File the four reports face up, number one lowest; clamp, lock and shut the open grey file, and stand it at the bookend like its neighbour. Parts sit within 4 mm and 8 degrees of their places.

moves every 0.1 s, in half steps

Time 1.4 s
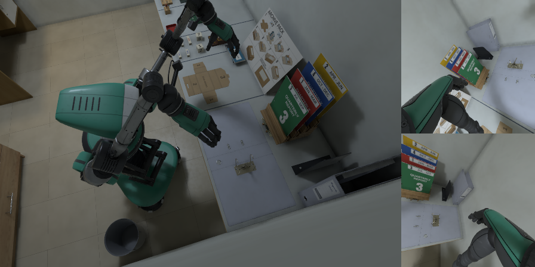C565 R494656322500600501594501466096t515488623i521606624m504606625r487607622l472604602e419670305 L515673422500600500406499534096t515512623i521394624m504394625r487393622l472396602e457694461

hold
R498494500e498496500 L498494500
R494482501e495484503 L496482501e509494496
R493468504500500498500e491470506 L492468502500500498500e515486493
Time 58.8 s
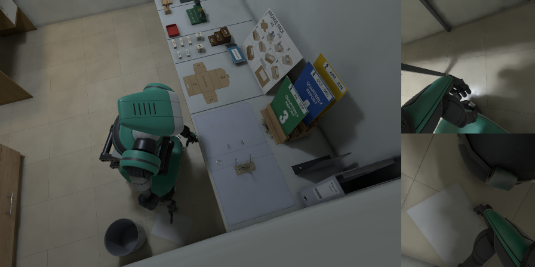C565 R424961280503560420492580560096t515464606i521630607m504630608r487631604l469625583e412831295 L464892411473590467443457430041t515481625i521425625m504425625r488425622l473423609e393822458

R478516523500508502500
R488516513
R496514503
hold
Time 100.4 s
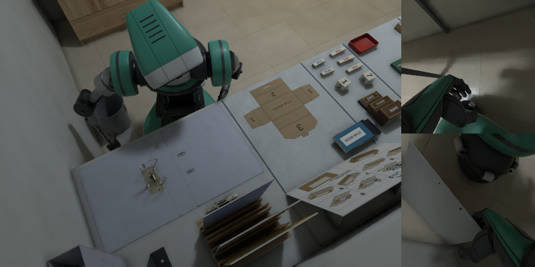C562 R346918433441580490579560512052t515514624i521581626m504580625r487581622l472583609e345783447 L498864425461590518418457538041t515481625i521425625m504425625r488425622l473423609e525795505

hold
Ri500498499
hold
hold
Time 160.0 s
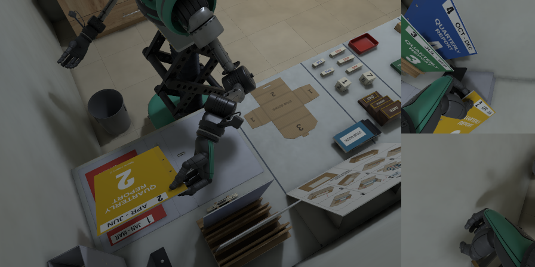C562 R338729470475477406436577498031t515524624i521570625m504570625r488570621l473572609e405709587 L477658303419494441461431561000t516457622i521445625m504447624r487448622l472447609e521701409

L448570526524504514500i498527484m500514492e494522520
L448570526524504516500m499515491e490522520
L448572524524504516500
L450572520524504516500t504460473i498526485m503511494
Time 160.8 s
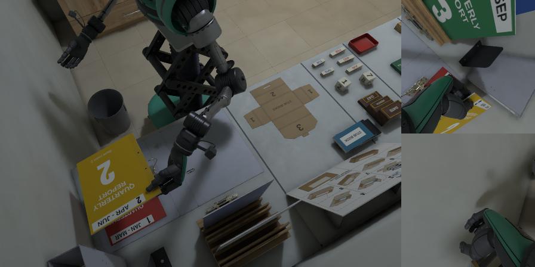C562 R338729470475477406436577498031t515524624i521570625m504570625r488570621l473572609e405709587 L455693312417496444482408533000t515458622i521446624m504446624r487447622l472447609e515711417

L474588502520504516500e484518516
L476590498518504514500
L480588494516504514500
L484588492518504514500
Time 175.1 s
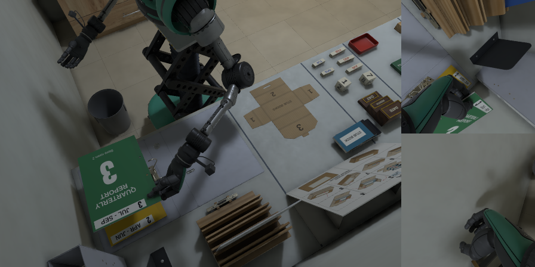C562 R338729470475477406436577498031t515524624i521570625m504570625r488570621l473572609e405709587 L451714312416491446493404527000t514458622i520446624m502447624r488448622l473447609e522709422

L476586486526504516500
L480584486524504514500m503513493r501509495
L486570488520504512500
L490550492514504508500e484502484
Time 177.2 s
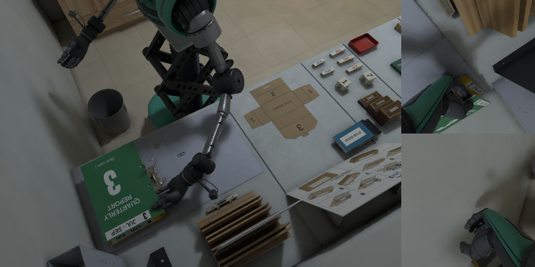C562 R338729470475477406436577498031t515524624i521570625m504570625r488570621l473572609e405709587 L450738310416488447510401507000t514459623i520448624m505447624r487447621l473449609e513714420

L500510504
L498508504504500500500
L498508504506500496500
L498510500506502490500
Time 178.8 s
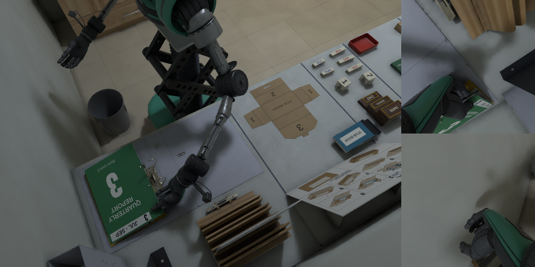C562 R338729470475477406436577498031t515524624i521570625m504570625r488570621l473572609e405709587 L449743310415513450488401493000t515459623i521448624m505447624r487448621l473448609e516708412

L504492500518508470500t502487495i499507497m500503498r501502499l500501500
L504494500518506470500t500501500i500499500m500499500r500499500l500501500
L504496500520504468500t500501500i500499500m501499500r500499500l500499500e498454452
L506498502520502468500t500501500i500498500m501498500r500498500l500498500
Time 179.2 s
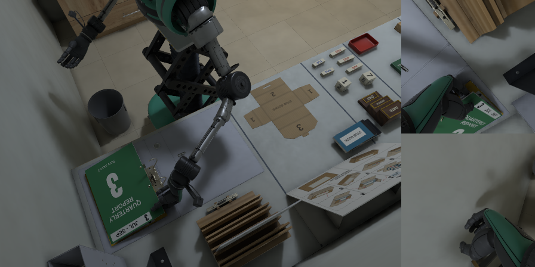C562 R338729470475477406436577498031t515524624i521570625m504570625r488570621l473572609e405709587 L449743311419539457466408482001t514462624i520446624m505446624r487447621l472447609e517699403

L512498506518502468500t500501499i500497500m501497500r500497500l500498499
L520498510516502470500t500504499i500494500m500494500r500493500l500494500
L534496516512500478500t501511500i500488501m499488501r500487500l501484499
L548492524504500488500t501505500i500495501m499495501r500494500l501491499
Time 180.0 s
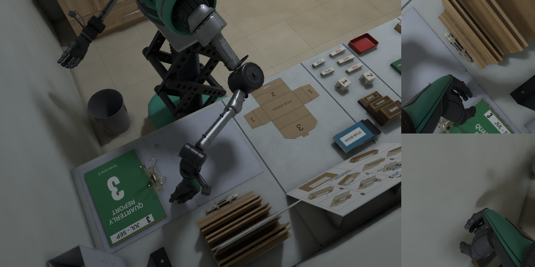C562 R338729470475477406436576498031t515524624i521570625m504570625r488570621l473572609e405709587 L469736317431558457442420485020t515471624i521436625m504436625r487436621l473433609e528693407

L582434502464506492500i500499500
L582434496464508490500
L580436490464508490500
L580438488464508492500e526502552
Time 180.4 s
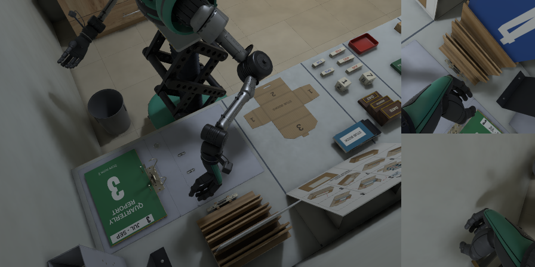C562 R338729470475477406436576498031t515524624i521570625m504570625r488570621l473572609e405709587 L487721316432551447436423509020t515471624i521435625m504436625r487435621l473433609e536694420

L582440488464506492500e522502550
L584440488464506492500e518504550
L586442492464506492500e514506550
L588442496464508490500
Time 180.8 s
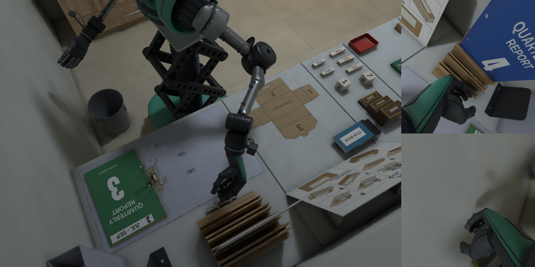C562 R338729470475477406436576498031t515524624i521570625m504570625r488570621l473572609e405709587 L505708314432540439433433531020t515471624i521435625m504436625r487435621l473433609e540695431

L590444500464508490500
L592446502466506492500
L592446504466506492500
L590446502464506492500e504500528
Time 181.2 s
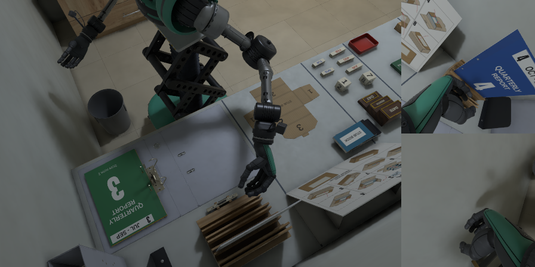C562 R338729470475477406436576498031t515524624i521570625m504570625r488570621l473572609e405709587 L524695314430528434431448551020t515471624i521435625m504436625r487435621l473433609e542696439

L588444498464506492500
L586444492464506492500
L580444480464508492500
L574442470464508490500
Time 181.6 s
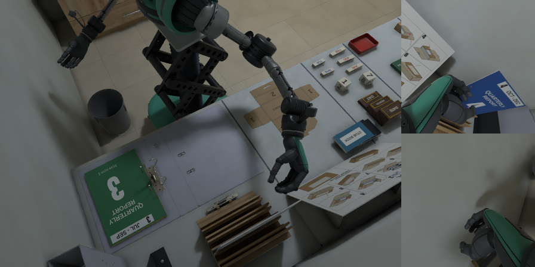C562 R338729470475477406436576498031t515524624i521570625m504570625r488570621l473572609e405709587 L542683312428515433432468566020t515471624i521435625m504436625r487435621l473433609e542696439

L568440458464506490500
L560442452466506490500
L546452456472506492500
L532464466480504494500
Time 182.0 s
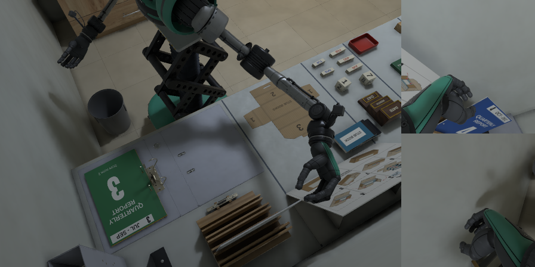C562 R338729470475477406436576498031t515524624i521570625m504570625r488570621l473572609e405709587 L555670303424503435435489575020t515471624i521435625m504436625r487435621l473433609e538694424

L516480480
L504492494496500498500
hold
hold
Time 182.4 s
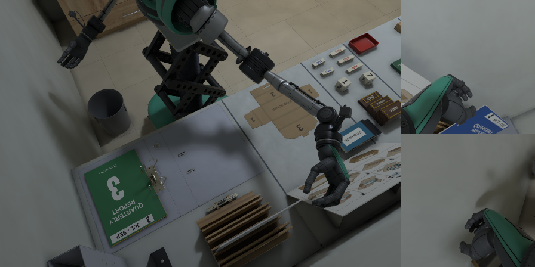C562 R338729470475477406436576498031t515524624i521570625m504570625r488570621l473572609e405709587 L557668300424501435435494576020t515471624i521435625m504436625r487435621l473433609e537693420

hold
hold
L500502498
hold
hold
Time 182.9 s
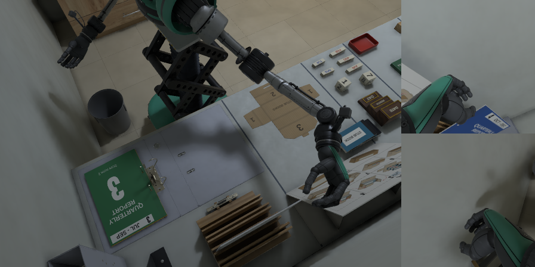C562 R338729470475477406436576498031t515524624i521570625m504570625r488570621l473572609e405709587 L557668300424501435435494576020t515471624i521435625m504436625r487435621l473433609e537693420

hold
L488500496t500499500r501501500l500501500
L476502490t501491498i500505499m500502499
L464504484t500498500i500501500m500501500
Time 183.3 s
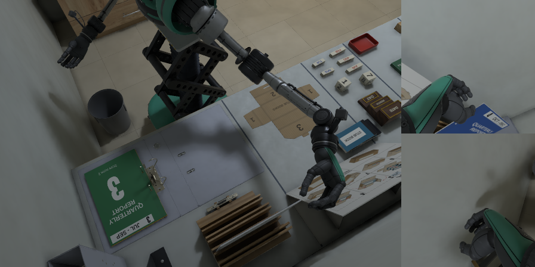C562 R338729470475477406436576498031t515524624i521570625m504570625r488570621l473572609e405709587 L554668299424501435435494576015t516467623i521438625m504437625r488436621l473434609e537693420

L456504482498500500500t501490497i499505498m500503499
L456502482496500498500t499504501i500499501m500500501
L460500482496500498500t500495499i500503500m500501500r500505500l500505500
L470500486494502498500t502481493i500510497m500505498
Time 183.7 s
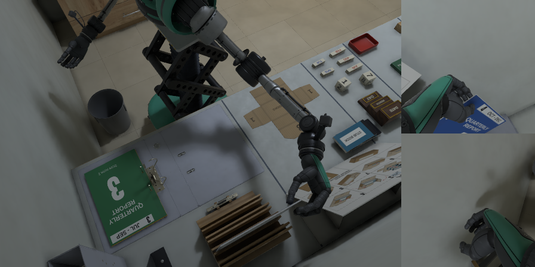C562 R338729470475477406436577498031t515524624i521570625m504570625r488570621l473572609e405709587 L545669295424500435435496576011t516464623i521439625m504438625r488439621l473436609e534696419

L480500492492504496500t505462480i499521491m501511495r500505500l500505500
L490502496490506494500t507459472i499524488m501513494r500503500l500503500
L496502496490508494500t506463475
L498502496490508494500t506465476i499523488m500509496r500502500l500502500
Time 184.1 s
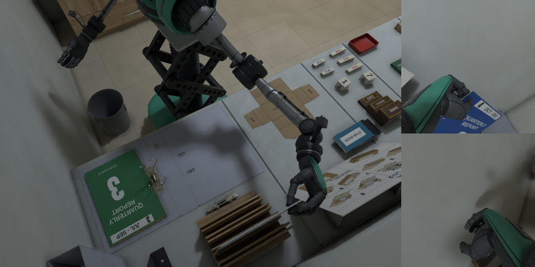C562 R338729470475477406436576498031t515524624i521570625m504570625r488570621l473572609e405709587 L543669295421499439439504579000t516455620i520443623m505444622r488443621l473440609e532697417

L498502496492506496500t505467478m500509497
Lt505470480i500522489m500508497
L496500496500502498500t504473484i499520491m500506498
Lt503477487i499516493m500504498
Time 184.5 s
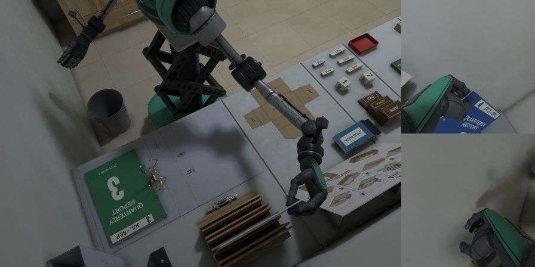C562 R338729470475477406436576498031t515524624i521570625m504570625r488570621l473572609e405709587 L543669295420498440440507580000t517455620i522443624m504444623r488444621l473442609e530698415

Lt504468479i499523488m500507496
Lt504466477i497525487m501508496
Lt505464475i499527486m501511495r500502500l500502500
Lt505464476l500503500
Li498528486r500502500
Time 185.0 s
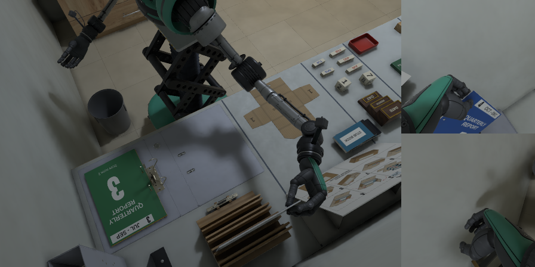C562 R338729470475477406436576498031t515524624i521570625m504570625r488570621l473572609e405709587 L543669295420498440441507580000t517455620i522443624m505445623r488445621l473443609e530697415

hold
L498502498
L498502500t504464475i498528485r501507497
L496502502498500498500
L496492504496500498500
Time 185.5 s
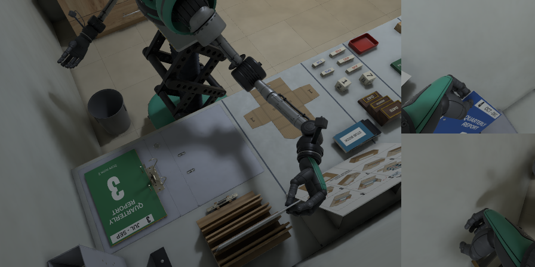C562 R338729470475477406436576498031t515524624i521570625m504570625r488570621l473572609e405709587 L543669295420498440440508580000t517455621i521443625m505444623r488446621l473444609e530698415

L494478506494502500500e504500504
L496456508488500500500e504498502
L496434512482498502500
L494426512480496504500i498528484r500504498
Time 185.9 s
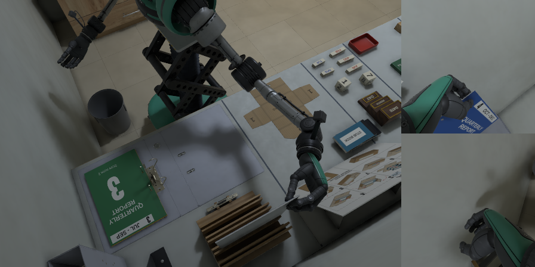C562 R338729470475477406436576498031t515524624i521570625m504570625r488570621l473572609e404709587 L541660297420493440440515579000t517455621i521443625m505445623r488447621l473444609e530698416

L490436514484496504500
L492456510490498502500
L496480506
hold
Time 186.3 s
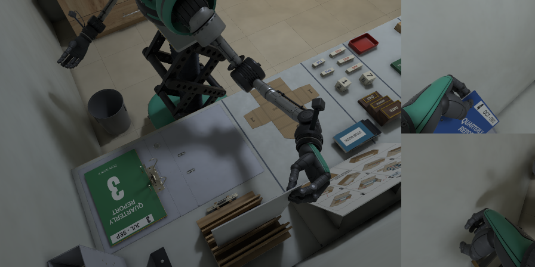C562 R338729470475477406436576498031t515524624i521570625m504570625r488570621l473572609e404709587 L540651299421488439438520576000t517455621i521443625m505445623r488448620l473444609e530698415

Li498529483m500511495r500502500
hold
L490498500502500504500
L474498502506500508500t503464475r501504499
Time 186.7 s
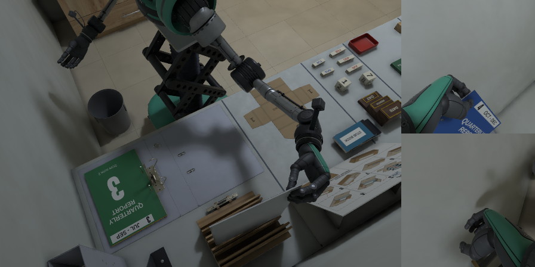C562 R338729470475477406436576498031t515524624i521570625m504570625r488570621l473572609e404709587 L539651299421488440438519576000t517455621i521443625m505445623r487448621l473444609e530699416

L454498504514500512500
L434500508520502516500m500511494r501503499
L422502508522504520500r500501499
L422508508524504522500
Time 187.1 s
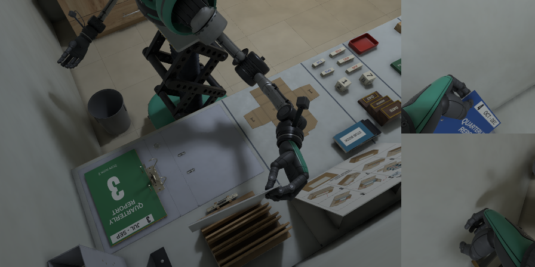C562 R338729470475477406436576498031t515524624i521570625m504570625r488570621l473572609e405709587 L527651300422487439438502578000t517455621i521443625m505446623r488448621l473444609e535698423

L424512508524504524500
L426518508524504524500t503464476i498529483r501504498
L426522506526504522500e494508502
L428528506526506522500e490510498
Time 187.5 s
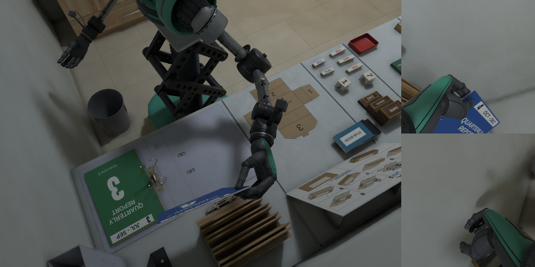C562 R338729470475477406436577498031t515524624i521570625m504570625r488570621l473572609e405709587 L510655301423486438441478578000t517455621i521443625m505445623r488447621l473444609e536698425

L430532508526506522500e486514498
L432536510526504522500
L430538512526504522500
L430540514526506520500t503464476r500503499
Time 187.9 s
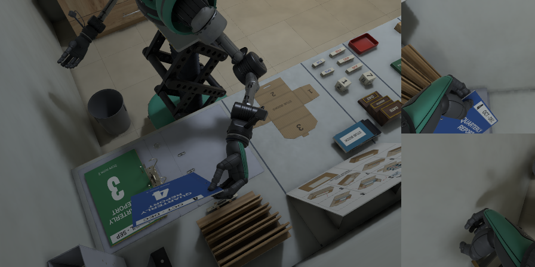C562 R338729470475477406436576498031t515524624i521570625m504570625r488570621l473572609e405709587 L496663303423486437449455573000t517455621i521444624m505445623r488447621l473445609e532702424

L430540516526506520500
L428540516526506520500
L426540518526506520500e486510494
L426540520526506520500e488508494
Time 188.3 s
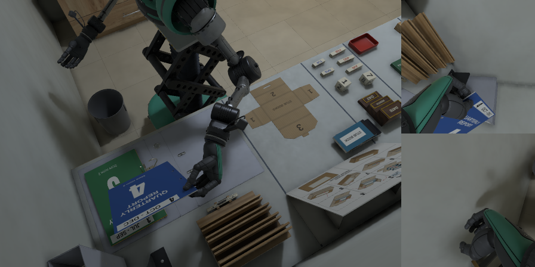C562 R338729470475477406436577498031t515524624i521570625m504570625r488570621l473572609e405709587 L480672307423487438459435564000t516456622i521445624m505445623r488446622l473445609e528705423

L428540520526506518500
L428542520528506518500
L430548520528506518500t503463475r501506498
L434556516526506518500
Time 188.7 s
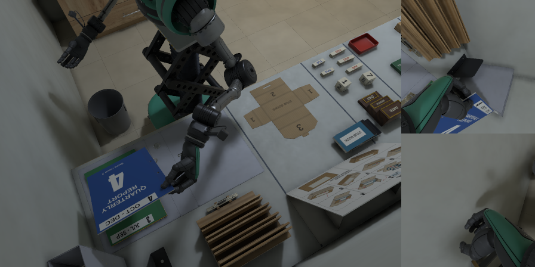C562 R338729470475477406436577498031t515524624i521570625m504570625r488570621l473572609e405709587 L465682311422489438471419551000t516456622i521445624m505445623r488445622l473444609e524708422

L442564512526508518500e484510496
L450572506526508518500e486508498
L458580502526508518500e484510498
L464586498526510516500r501508497
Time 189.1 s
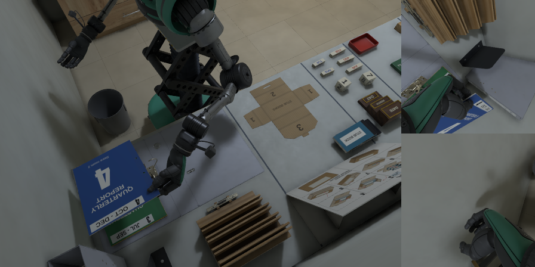C562 R338729470475477406436576498031t515524624i521570625m504570625r488570621l473572609e405709587 L454698312420491440484408536000t516456622i521445624m505445623r488445622l473444609e520710422

L472590494524510516500
L478590492522508516500
L482592490522508514500
L484592490522508514500
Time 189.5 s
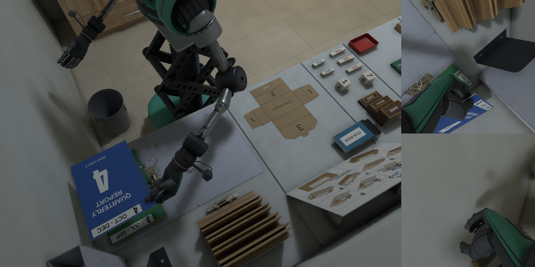C562 R338729470475477406436577498031t515524624i521570625m504570625r488570621l473572609e405709587 L449718311417492444496402520000t516457622i521445624m505445623r488445623l473444609e516713421

L488582490518508512500e482502486
L490564492514506510500
L496538494510504506500
hold
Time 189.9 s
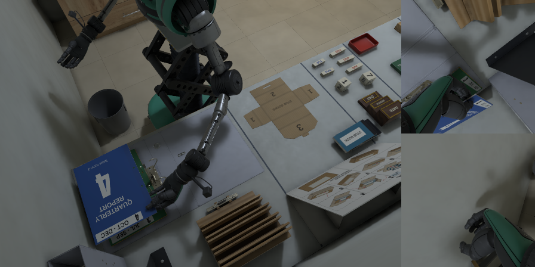C562 R338729470475477406436577498031t515524624i521570625m504570625r488570621l473572609e405709587 L446732309415492447504401510000t516457622i521446624m505445623r488444623l473444609e512713418

L500500500
hold
hold
Lt505462474i498526485r501508496
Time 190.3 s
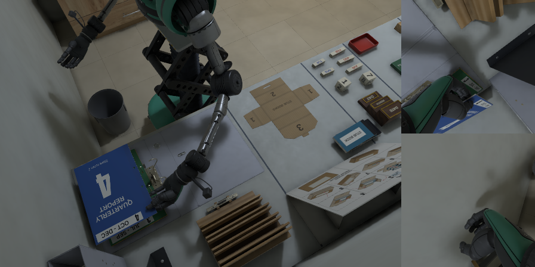C562 R338729470475477406436577498031t515524624i521570625m504570625r488570621l473572609e405709587 L446732309415492447504400509000t516457622i521446624m505445623r488444623l473444609e512713418

hold
hold
L502496502
hold
